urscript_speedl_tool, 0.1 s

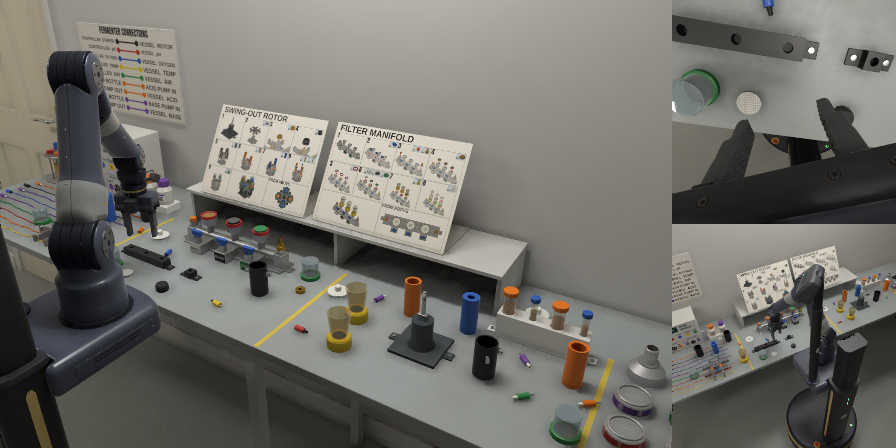R -561 717 1470, 0 100 0, 99 0 -13, 63. Base. Camera 853, 0 43 90, 100 1 0

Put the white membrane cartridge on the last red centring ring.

speedl(in_tool([-0.045, -0.150, 0.153, 0.00, -0.01, -0.23]), a=5)
rq_move(110)
set_base([0.000, 0.000, 0.00])
